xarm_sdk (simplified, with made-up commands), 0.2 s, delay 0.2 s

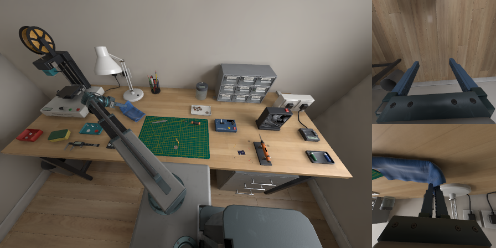R 469 -725 53, -33 -59 -73, 86 -50 2, 5. L 794 169 -11, 0 0 -100, 0 100 0, 80. Camera -32 -77 684, 4 -63 -78, -100 -7 0
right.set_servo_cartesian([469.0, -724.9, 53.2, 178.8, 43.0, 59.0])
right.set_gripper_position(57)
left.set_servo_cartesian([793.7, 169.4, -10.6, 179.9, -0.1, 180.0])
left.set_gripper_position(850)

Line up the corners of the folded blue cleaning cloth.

right.set_servo_cartesian([413.2, -690.1, 82.8, 170.1, 51.6, 54.7])
right.set_gripper_position(5)
left.set_servo_cartesian([793.5, 169.7, -10.0, 180.0, -0.1, 180.0])
